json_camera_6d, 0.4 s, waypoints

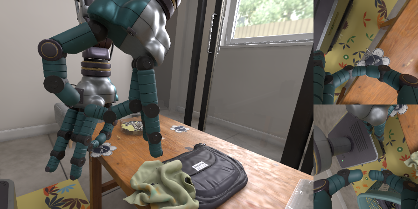R -147 10 305, -58 82 4, 77 53 34, 14, tips 0 -23 208, 37 164 207, 0 20 210, -37 164 207. L -200 139 543, -8 97 23, 33 -20 92, 0, tips 0 13 206, 37 -133 230, 0 -9 209, -37 -125 232. Camera 299, 8 -97 -23
{"right": {"position": [-0.147, 0.010, 0.305], "rotation": [-0.258, -0.231, 0.938, 0.775, 0.531, 0.343], "gripper": 0.014, "thumb": [0.000, -0.023, 0.208], "index": [0.037, 0.164, 0.207], "middle": [0.000, 0.020, 0.210], "ring": [-0.037, 0.164, 0.207]}, "left": {"position": [-0.200, 0.139, 0.543], "rotation": [-0.939, -0.153, 0.307, 0.334, -0.195, 0.922], "gripper": 0.000, "thumb": [0.000, 0.013, 0.206], "index": [0.037, -0.133, 0.230], "middle": [0.000, -0.009, 0.209], "ring": [-0.037, -0.125, 0.232]}}

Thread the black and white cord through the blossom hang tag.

{"right": {"position": [-0.147, 0.010, 0.305], "rotation": [-0.258, -0.230, 0.939, 0.775, 0.531, 0.343], "gripper": 0.015, "thumb": [0.000, -0.023, 0.208], "index": [0.037, 0.163, 0.207], "middle": [0.000, 0.020, 0.210], "ring": [-0.037, 0.164, 0.207]}, "left": {"position": [-0.203, 0.139, 0.544], "rotation": [-0.939, -0.153, 0.308, 0.334, -0.196, 0.922], "gripper": 0.000, "thumb": [0.000, 0.003, 0.200], "index": [0.037, -0.140, 0.226], "middle": [0.000, 0.008, 0.199], "ring": [-0.037, -0.124, 0.232]}}
